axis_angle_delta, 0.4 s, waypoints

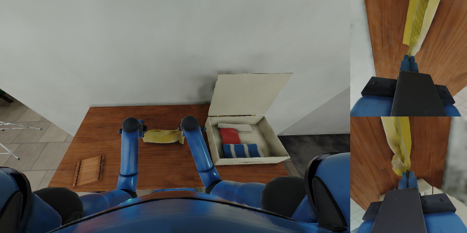R 475 -80 226, 39 0 -92, 92 -1 39, 7. L 486 187 212, 39 0 -92, -92 0 -39, 5. Base. Camera 104 -3 873, 60 -2 -80, -4 -100 0

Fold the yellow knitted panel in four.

right position: -2.8 0.0 -2.9; rotation: -0.03 1.00 0.00 3.7; gripper: 0.8
left position: -2.6 0.0 -2.8; rotation: 0.04 1.00 0.00 4.1; gripper: 0.0
base: 0.0 0.0 0.0
